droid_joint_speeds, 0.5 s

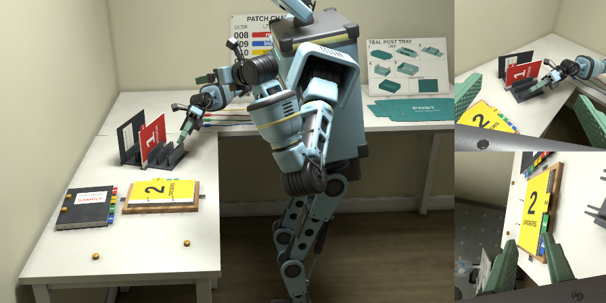R joints 49 35 -61 106 -110 28 38, 461 10 975, 35 87 -36, 36 -47 -80, 31. L joints 28 51 34 136 -71 83 -7, 323 286 1284, 54 -78 -32, -83 -55 -5, 110. Torso joints 508. Base. Camera 317 1637 1692, -1 -90 -43, -100 3 -2

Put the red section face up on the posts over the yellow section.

[0.38, 0.23, 0.04, -0.10, 0.65, 0.50, -0.87, 0.72, 0.00, 0.00, 0.00, 0.00, 0.00, 0.00, 0.00, 0.00, 0.000, 0.000, 0.000, 0.000]
